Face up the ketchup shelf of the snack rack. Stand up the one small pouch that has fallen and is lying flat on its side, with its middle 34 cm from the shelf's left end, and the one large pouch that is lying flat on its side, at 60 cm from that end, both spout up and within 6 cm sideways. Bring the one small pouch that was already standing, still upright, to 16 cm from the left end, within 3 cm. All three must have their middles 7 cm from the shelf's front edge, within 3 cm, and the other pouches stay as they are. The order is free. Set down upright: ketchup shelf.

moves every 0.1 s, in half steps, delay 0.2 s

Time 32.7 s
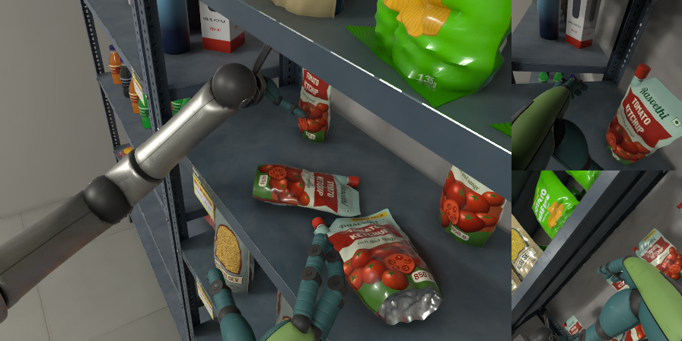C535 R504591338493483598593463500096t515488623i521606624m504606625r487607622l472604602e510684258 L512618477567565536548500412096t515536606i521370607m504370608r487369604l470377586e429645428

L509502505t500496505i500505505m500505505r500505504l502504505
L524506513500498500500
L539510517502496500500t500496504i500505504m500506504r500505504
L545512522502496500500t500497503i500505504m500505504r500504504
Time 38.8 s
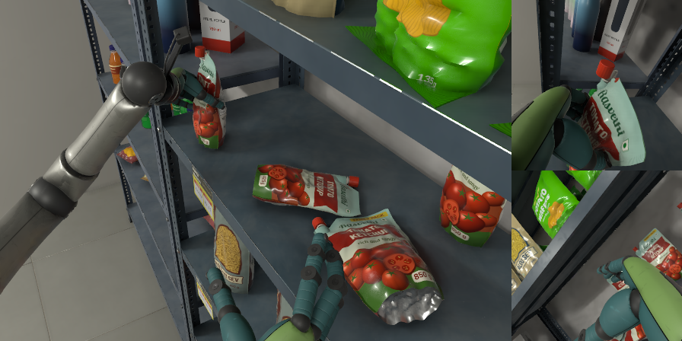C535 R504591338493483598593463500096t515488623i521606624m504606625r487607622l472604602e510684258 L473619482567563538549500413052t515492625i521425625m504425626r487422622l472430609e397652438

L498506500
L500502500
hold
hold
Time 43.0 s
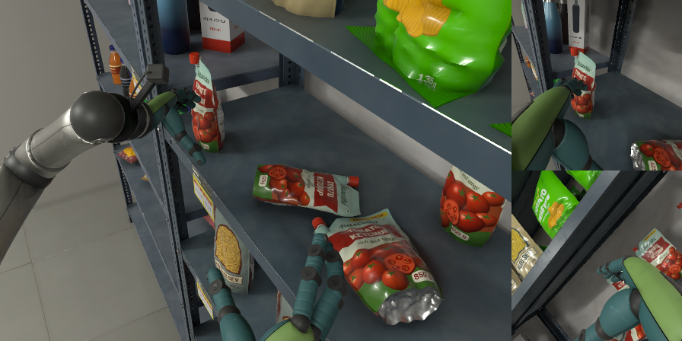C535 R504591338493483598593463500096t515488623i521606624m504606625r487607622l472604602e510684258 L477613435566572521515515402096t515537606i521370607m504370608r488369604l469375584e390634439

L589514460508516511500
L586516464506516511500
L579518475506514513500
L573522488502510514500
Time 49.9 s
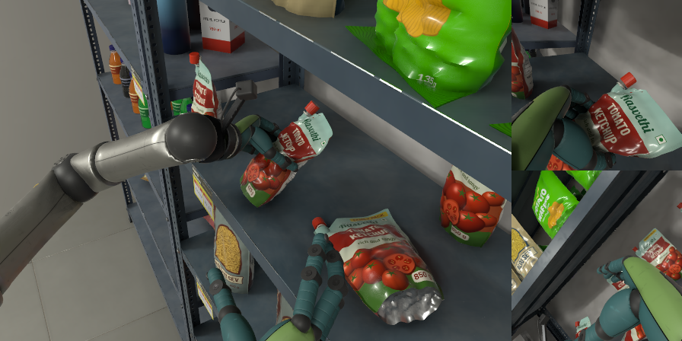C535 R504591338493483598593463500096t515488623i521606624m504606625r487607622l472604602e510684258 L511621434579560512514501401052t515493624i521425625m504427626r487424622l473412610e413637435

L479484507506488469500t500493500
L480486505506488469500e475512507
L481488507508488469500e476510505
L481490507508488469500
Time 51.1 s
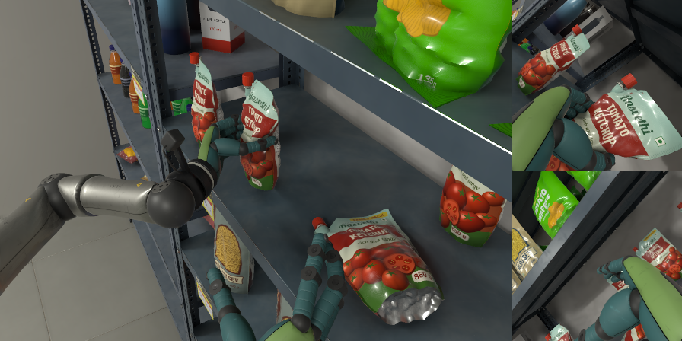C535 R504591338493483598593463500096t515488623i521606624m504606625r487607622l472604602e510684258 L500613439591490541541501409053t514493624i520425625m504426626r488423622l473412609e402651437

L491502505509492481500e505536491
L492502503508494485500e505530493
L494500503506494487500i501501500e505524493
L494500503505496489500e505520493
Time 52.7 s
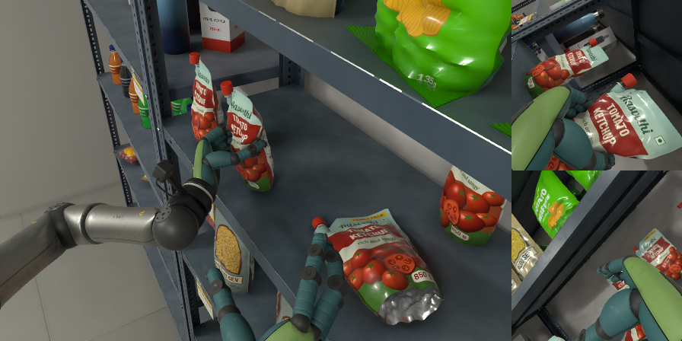C535 R504591338493483598593463500096t515488623i521606624m504606625r487607622l472604602e510684258 L494617442586474545547502412053t514493624i521425626m504427626r488423622l473412609e400667434

L500508500e497510496
Le500504498
hold
hold
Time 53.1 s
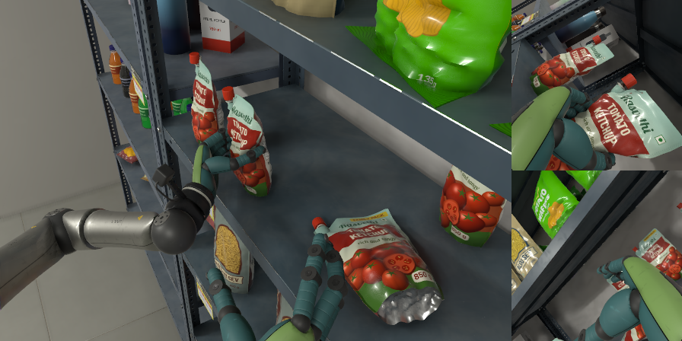C535 R504591338493483598593463500096t515488623i521606624m504606625r487607622l472604602e510684258 L494620442586475545547502412053t514493624i521425626m504427626r488423622l473412609e399670433

Lt501498501i500496500m500496500r499495500l499494498
Lt500517499i500475497m500473497r499476497l498481491
Lt499535489i500458489m500453488r499454488l497469480
Lt500536484i500454482m500454485r500455484l498471478
Lt499525484i500469484l499482484
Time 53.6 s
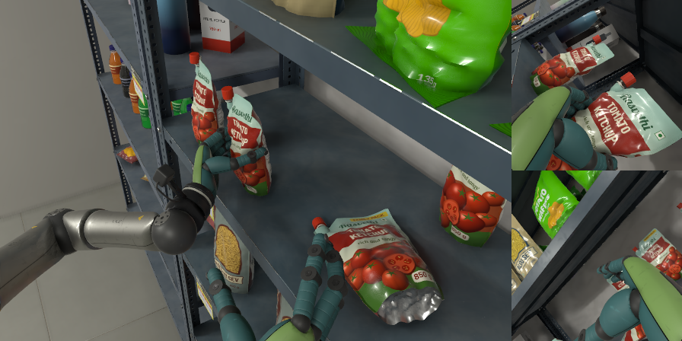C535 R504591338493483598593463500096t515488623i521606624m504606625r487607622l472604602e510684258 L494620442586475545547502412079t515504625i521410625m504411625r487408621l472400605e399670433

Lt500512489m500487492r501488492
Lt501504495m500494496l499496496
Lm500497497
Lr500499499
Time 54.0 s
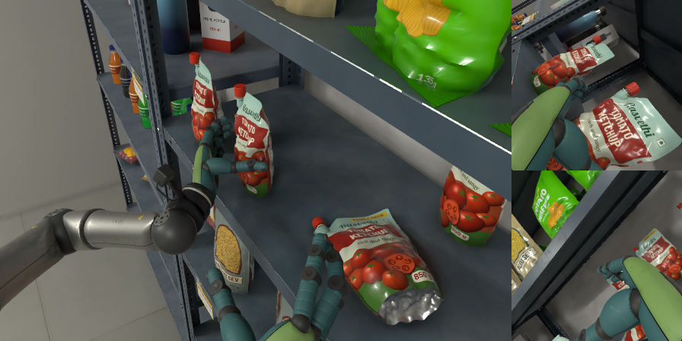C535 R504591338493483598593463500096t515488623i521606624m504606625r487607622l472604602e510684258 L494620442586475545547502412096t514536607i521371607m504372610r488370606l470377586e399670433

hold
hold
hold
hold
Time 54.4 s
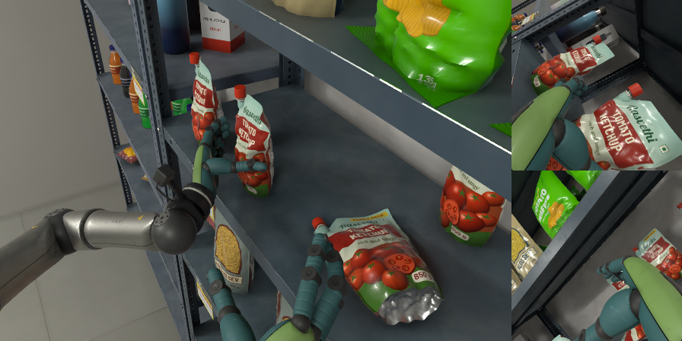C535 R504591338493483598593463500096t515488623i521606624m504606625r487607622l472604602e510684258 L494620442586475545547502412096t515536606i521370607m504370608r488369604l470376585e399670433

hold
hold
hold
hold
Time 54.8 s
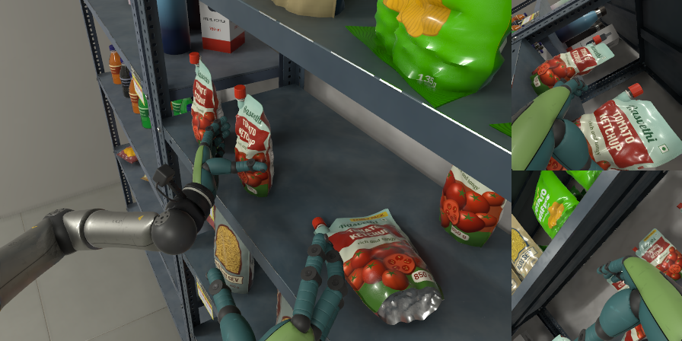C535 R504591338493483598593463500096t515488623i521606624m504606625r487607622l472604602e510684258 L494620442586475545547502412096t515536606i521370607m504370608r488369604l470376585e399670433

hold
hold
hold
hold
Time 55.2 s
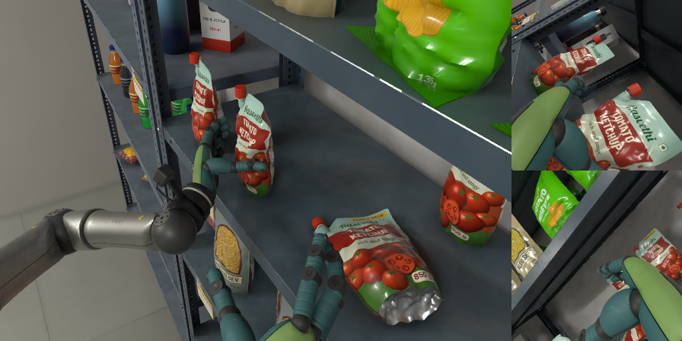C535 R504591338493483598593463500096t515488623i521606624m504606625r487607622l472604602e510684258 L494620442586475545547502412096t515536606i521370607m504370608r488369604l470376585e399670433

hold
hold
hold
hold
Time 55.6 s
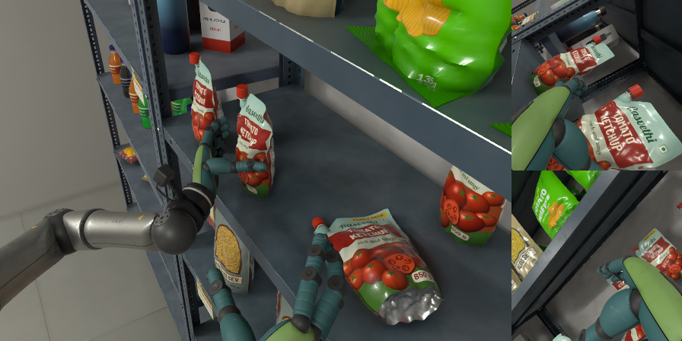C535 R504591338493483598593463500096t515488623i521606624m504606625r487607622l472604602e510684258 L494620442586475545547502412096t515536606i521370607m504370608r488369604l470376585e399670433

hold
hold
hold
hold
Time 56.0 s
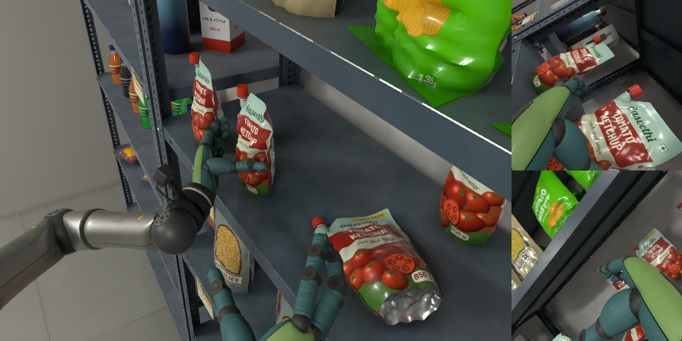C535 R504591338493483598593463500096t515488623i521606624m504606625r487607622l472604602e510684258 L494620442586475545547502412096t515536606i521370607m504370608r488369604l470376585e399670433

hold
hold
hold
hold
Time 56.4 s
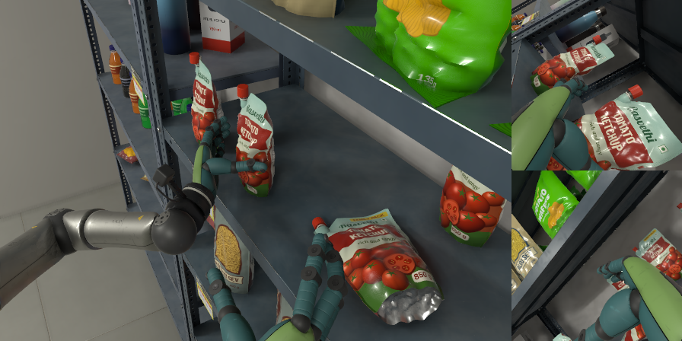C535 R504591338493483598593463500096t515488623i521606624m504606625r487607622l472604602e510684258 L494620442586475545547502412096t515536606i521370607m504370608r488369604l470376585e399670433

hold
hold
hold
Rt500498500i500503499m500501500
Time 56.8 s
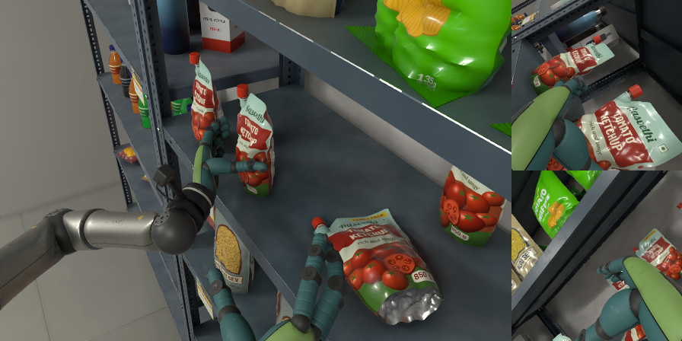C535 R504591338493483598593463500096t515488623i521606624m504606625r487607622l472604602e510684258 L494620442586475545547502412096t515536606i521370607m504370608r488369604l470376585e399670433

Rt500492496i500510495m500506497r500503499l500501499
Rt500484491i500516490m500510493r500509495l499506496
Rt501480487i500520486m500518487r500518488l498513490
Rt500484487i500515488m500518486r500520485l498516486
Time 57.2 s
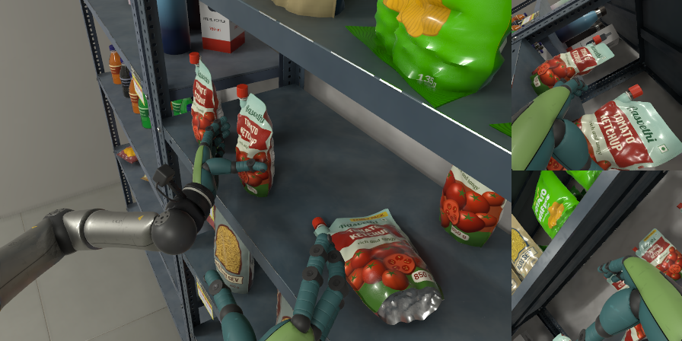C535 R504591338493483598593463500096t515483621i521611622m504610624r487608621l472604602e510684258 L494620442586475545547502412096t515536606i521370607m504370608r488369604l470376585e399670433

Rt501490491i500509491r500513489l498515485
Rt500496496m500507495r500508493
Rt500499498l499506493
Ri500501499r500502499l499503496
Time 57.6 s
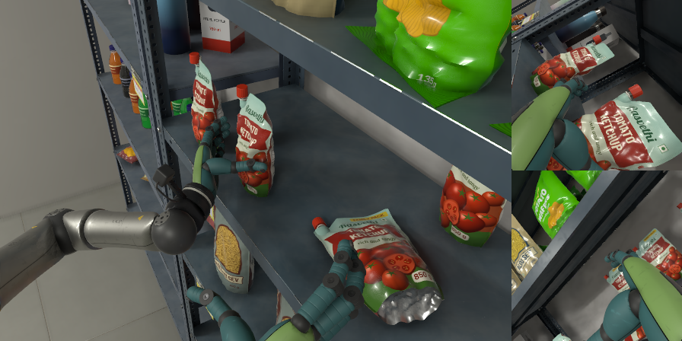C535 R504591338493483598593463500096t516464607i521628608m504629609r487628606l470620589e510684258 L494620442586475545547502412096t515536606i521370607m504370608r488369604l470376585e399670433

R505502505494502501500 L485498496499500504500e490506499
R510506513488504500500 L464494491497500506500e480512499
R515510518482504498500 L444490489495500509500e469514498
R519514522475506497500 L430486491494500513500e464516499
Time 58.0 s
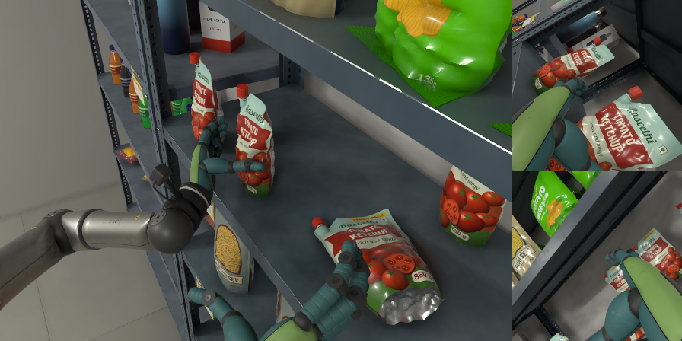C535 R505592338494486599593463500096t515464606i521630607m504631608r487631605l470623586e511683258 L492620441586477545547502412096t515536606i521370607m504370608r488369604l470376585e399671433

R522516525471508498500 L417484497492498515500e454510500
R524516531467510498500 L404482507490498515500e435486509
R525516533466510499500 L408482519490496515500e419462513
R527518535464508499500 L411482528492494513500e407450511
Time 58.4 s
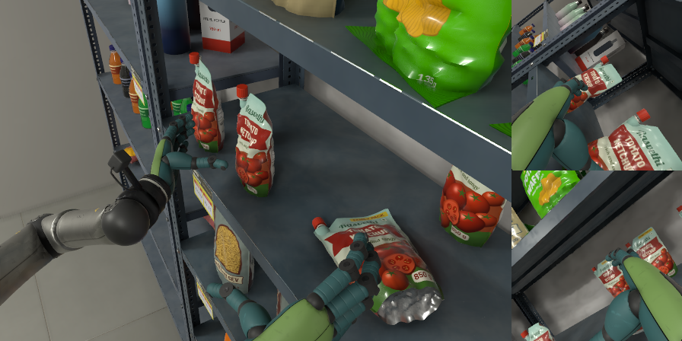C535 R509596344499505600592462503096t515464606i521630607m504631608r487631605l470623586e515676257 L475617440588488546547502412096t515536606i521370607m504370608r488369604l470376585e390673433

R527518533464508499500 L422484533493494509500e404450505
R527518533465510497500 L430486534493494507500
R527518535465510497500 L440488530493494507500
R527520537464510499500 L451488527495494505500
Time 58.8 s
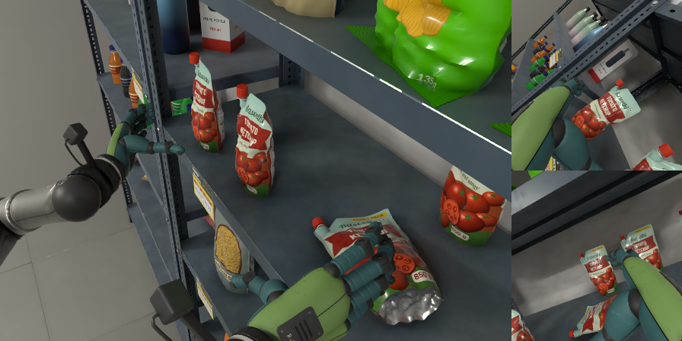C535 R515601351506532595592462507096t515464606i521630607m504631608r487631605l470623586e519664258 L457614446587499550550500413096t515536606i521370607m504370608r488369604l470376585e370664435

R527518535466510499500 L461490522496496503500
R527518537466510499500 L466492519496496503500
R527518537466510499500 L479496511
R527520537463510497500 L491498505
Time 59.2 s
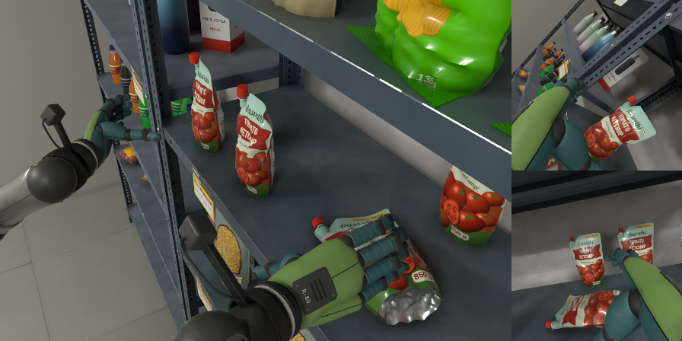C535 R521606359513556582592463511096t515464606i521630607m504631608r487631605l470623586e520653264 L446612451585504552552499415096t515536606i521370607m504370608r488369604l470376585e360664433

R527520537465510497500
R529520538466510499500e493450535
R530522540468508500500l500502497e492442527
R532524540468506502500e489432522
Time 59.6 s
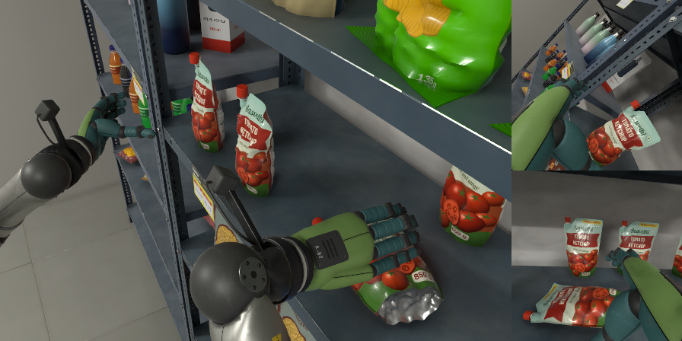C535 R528611367519575563593465514096t515464606i521630607m504631608r487631605l470623586e519642272 L444611452585505553553498415096t515536606i521370607m504370608r488369604l470376585e360666432

R532526540470506504500e487434522
R534526540475504506500e482454533
R532524540479502507500e481474541
R529524538483502508500
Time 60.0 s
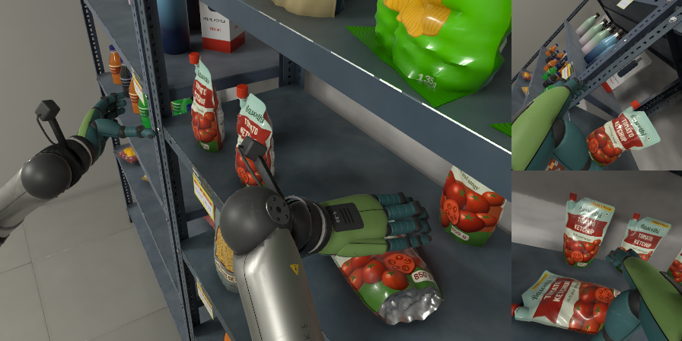C535 R535617375520589542594471517096t515464606i521630607m504631608r487631605l470623586e517629277 L444611452585505553553498415096t515536606i521370607m504370608r488369604l470376585e360666432

R524520531487502506500
R519518524489500506500
R512510514492500503500
hold
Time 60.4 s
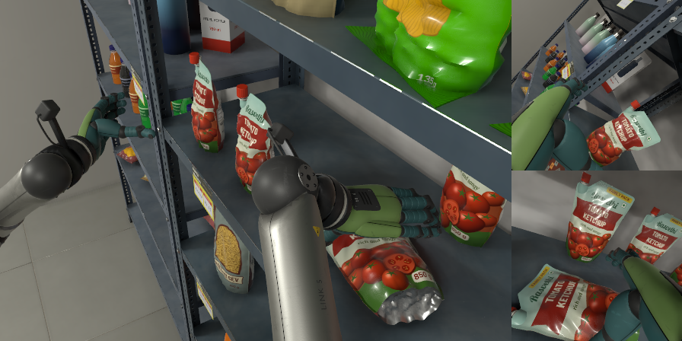C535 R540622382515594529596479520096t515464606i521630607m504631608r487631605l470623586e513624286 L444611452585504553553498415096t515536606i521370607m504370608r488369604l470376585e360666432

R500500502
hold
hold
hold
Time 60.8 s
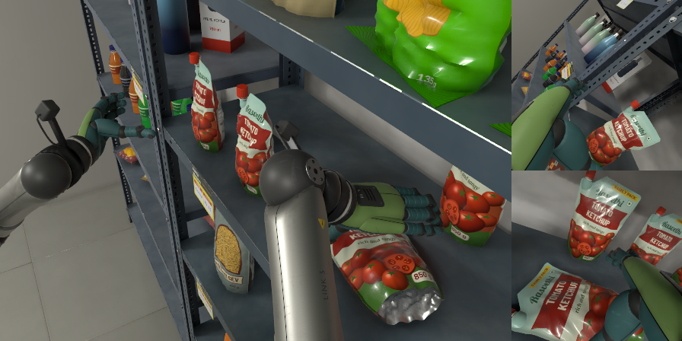C535 R541623383514595527596480520096t515464606i521630607m504631608r487631605l470623586e511624289 L444611452585504553553498415096t515536606i521370607m504370608r488369604l470376585e360666432

R505516503493500507500
R510534511484502514500
R512548516478502519500e477488537
R510552515476500519500e474480534
R509550509482500513500e483484523
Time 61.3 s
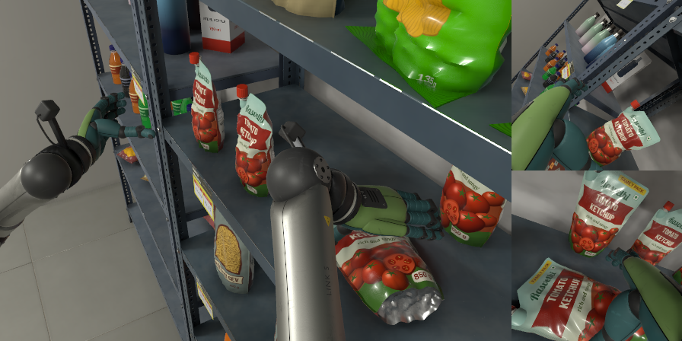C535 R542627384509597522597486521096t515464606i521630607m504631608r487631605l470623586e510624292 L444611452585505553553498415096t515536606i521370607m504370608r488369604l470376585e360666432

R505546505491502507500e493494507
R502536502e502502498
R502528500498500502500e505504493
R500516500
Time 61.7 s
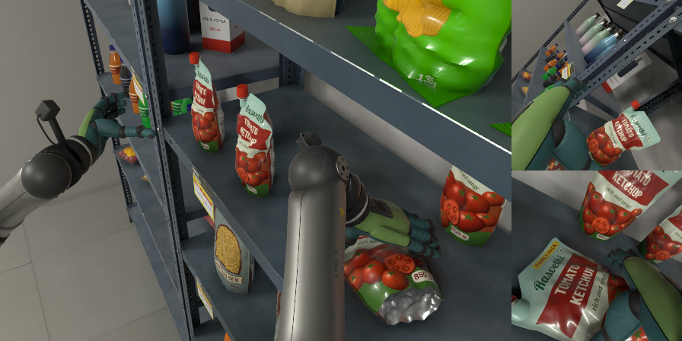C535 R543638386499600508598499521096t515464606i521630607m504631608r487631605l470623586e506621297 L444611452585504553553498415096t515536606i521370607m504370608r488369604l470376585e360666432

R500504500
Rl499503497
hold
Rl499503497
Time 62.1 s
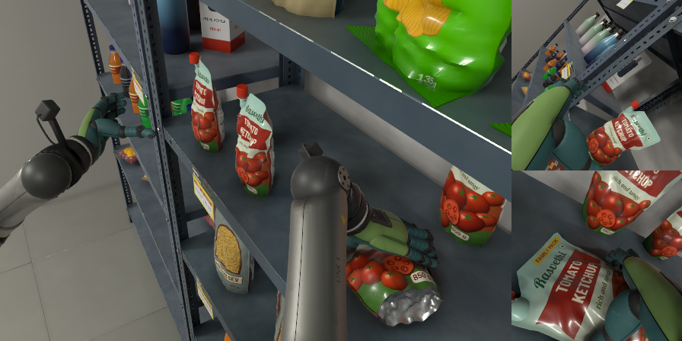C535 R543642386498600507598500521096t515464606i521630607m504631608r487631605l470623586e507621296 L444611452585504553553498415096t515536606i521370607m504370608r488369604l470376585e360666432

Rt500503504i500496504m500495504r500495504l501497504
Rt500509508i500491508m500490508r500490508l503491510
Rt500511510i500488510m500487510r500487510l503489511
Rt500510507i500487509m500488509r500488509l502490510
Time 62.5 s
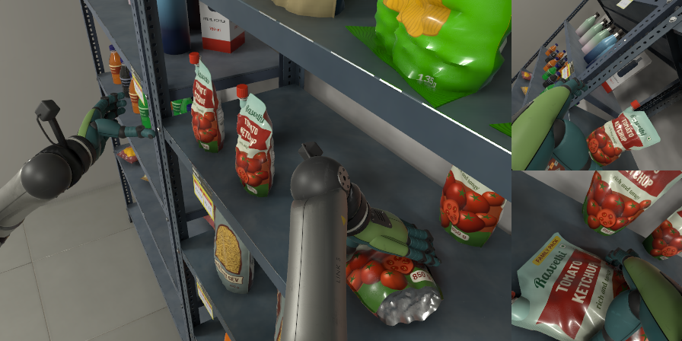C535 R544642386498600507598500521096t515464607i521629608m504630609r487630605l469625583e507621296 L444611452585504553553498415096t515536606i521370607m504370608r488369604l470376585e360666432

Rt500507505i500486509m500488508r500488508l500491508
R498502500500500500500t500506503i500485509m500487507r500487507l500490508
R496504501t500505503i500489506m500487505r500487505l500496503
Rt499506503i500500499m500487502r500487503l500503498
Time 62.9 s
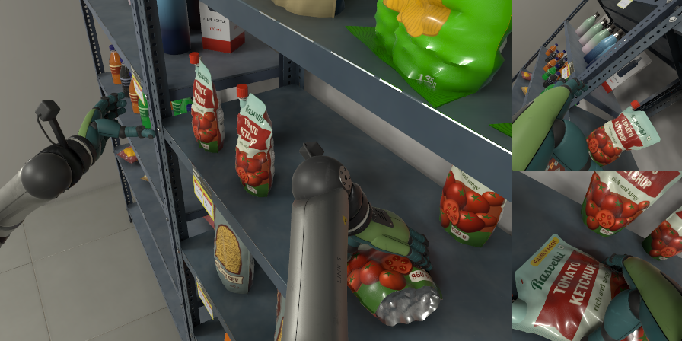C535 R544642386498600508598500521096t516475616i521618617m504615621r487616616l472614595e507621296 L444611452585504553553498415096t515536606i521370607m504370608r488369604l470376585e360666432

Rt499508505m500488501r500489501
Rt499511505m500488500r500497501
Rt500512505m500501501
Rt500513504i500492504m500497501r500496501
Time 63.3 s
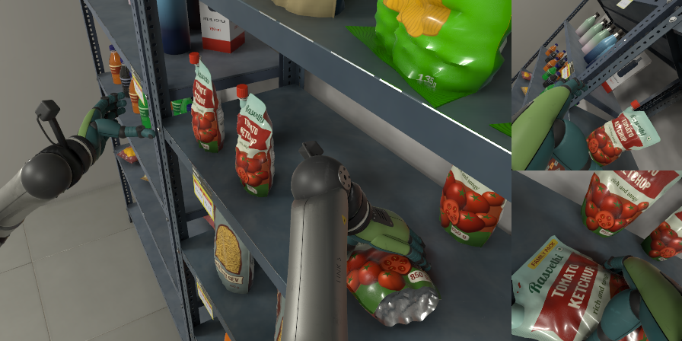C535 R544642386499600508598499521096t515479619i521614620m504603625r488605620l472614595e507621296 L444611452585504553553498415096t515536606i521370607m504370608r488369604l470376585e360666432

Rt500524505i500485506m500492501r500494502l500499501
Rt501535504i500480506m501486500r500492502
Rt501534503i500483505r500492502
Ri500486503r500494502
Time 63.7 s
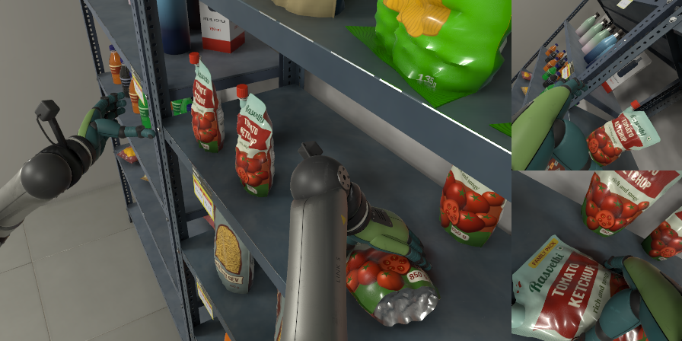C535 R544642386499600508598500521096t515488623i521611621m503601625r488605620l472615595e507621296 L444611452585504553553498415096t515536606i521370607m504370608r488369604l470376585e360666432

Rt500530502i500485504m500489499r500494501
R500510502i500486504l500499501
Rt501532499i500481504m500484499
Rt501528497r500495501
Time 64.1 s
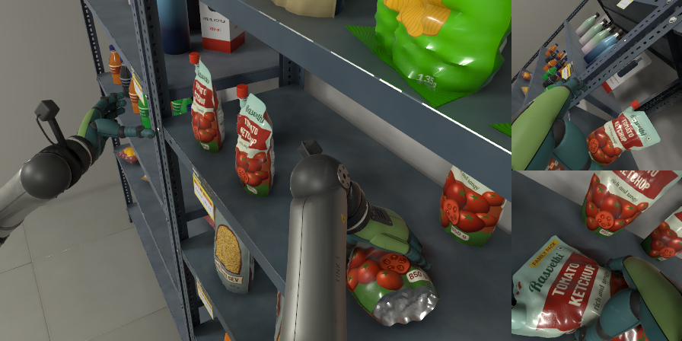C535 R544641386499600508598500522081t516502625i521601624m504594625r488603621l472614595e506621296 L444611452585504553553498415096t515536606i521370607m504370608r488369604l470376585e360666432

Rt501526497
Ri500485501m500490499r499495501l500498501
Rt502524496i500485500m500488499
Rt502524496i500485500m500488499
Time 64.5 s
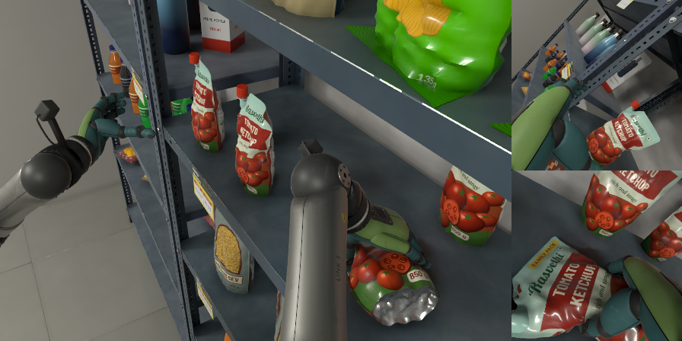C535 R544641386498600508598500522064t515512626i520594627m504588625r489599622l472614595e506621296 L444611452585504553553498415096t515536606i521370607m504370608r488369604l470376585e360666432

Rt502525495i501485499m500487499l500498502
Rt502526494i501484498m500485498l500497503
Rt502528493i501483498m500483498l500498502
Rt502529493i500482498m500482498l500499500
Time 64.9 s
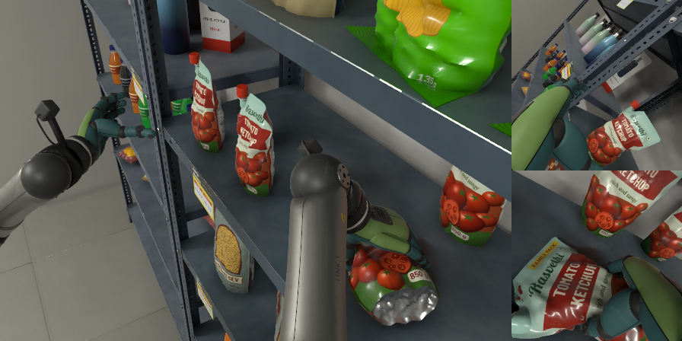C535 R544641386499600508598499522058t515514625i520588626m504585625r488598622l472612597e506621296 L444611452585504553553498415096t515536606i521370607m504370608r488369604l470376585e360666432

Rt502530492i500482498m500481498r499497500l500493505
Rt502530492i500482498m500481498
Rt501528493r499497500
Rt501525494i501485498m500483498
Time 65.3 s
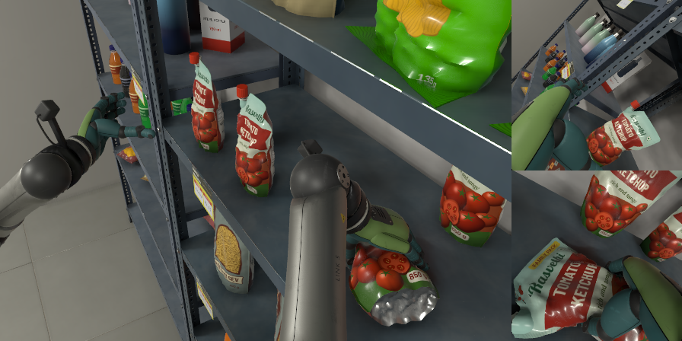C535 R544641386499600508598499522050t516517624i520583625m504581624r488596622l471608600e506621296 L444611452585504553553498415096t515536606i521370607m504370608r488369604l470376585e360666432

R496510503t501519497i501488499m500484499
R496496501503502504500t500516497i501490499m501485499e500490498
R496482501506506503500t500514498i500492500m501486499e497474492
R496470499512510502500t500514498i500492499m500487498l501498501e498468486
